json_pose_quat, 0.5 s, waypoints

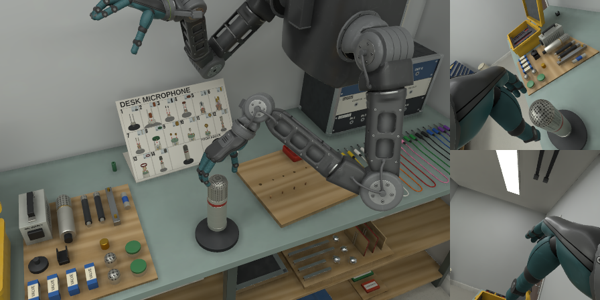R 583 -63 629, 76 30 -57, 61 -7 79, 96, tips 15 -12 123, 21 106 124, 4 106 125, -13 107 122. L 395 129 274, -1 1 -100, -100 0 1, 75, tips 15 -2 125, 21 -91 126, 3 -92 125, -12 -92 122. Base. Camera 734 885 1009, -33 -71 -62, -91 41 2
{"right": {"position": [0.583, -0.063, 0.629], "rotation": [0.201, 0.599, 0.652, 0.418], "gripper": 0.096, "thumb": [0.015, -0.012, 0.123], "index": [0.021, 0.106, 0.124], "middle": [0.004, 0.106, 0.125], "ring": [-0.013, 0.107, 0.122]}, "left": {"position": [0.395, 0.129, 0.274], "rotation": [0.001, 0.706, -0.708, -0.006], "gripper": 0.075, "thumb": [0.015, -0.002, 0.125], "index": [0.021, -0.091, 0.126], "middle": [0.003, -0.092, 0.125], "ring": [-0.012, -0.092, 0.122]}, "base": [0.000, 0.000, 0.000]}

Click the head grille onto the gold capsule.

{"right": {"position": [0.583, -0.062, 0.629]}, "left": {"position": [0.410, 0.234, 0.291], "rotation": [0.001, 0.706, -0.708, -0.008], "index": [0.021, -0.092, 0.126], "middle": [0.004, -0.092, 0.125]}}
